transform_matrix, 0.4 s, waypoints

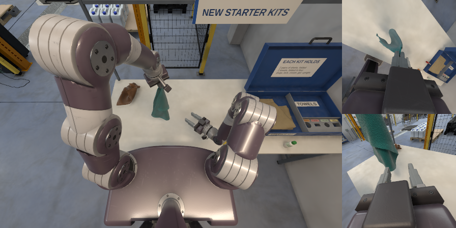R 400 -124 1037, 69 69 -21, 71 -71 -1, 50. L 455 50 1295, 31 -11 -94, 39 -89 23, 3. Base. Head 0 62. Camera 7 -1 1829, 47 0 -88, 0 -100 0
right matrix: 0.154 0.706 0.691 0.400 0.146 -0.708 0.691 -0.124 0.977 -0.005 -0.212 1.037; gripper: 0.050
left matrix: 0.868 0.386 0.314 0.455 0.436 -0.893 -0.108 0.050 0.239 0.231 -0.943 1.295; gripper: 0.003
base: 0.000 0.000 0.000
head: -0.001 1.084

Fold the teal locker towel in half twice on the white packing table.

left matrix: 0.893 0.421 0.157 0.442 0.434 -0.899 -0.059 0.049 0.116 0.121 -0.986 1.295; gripper: 0.000
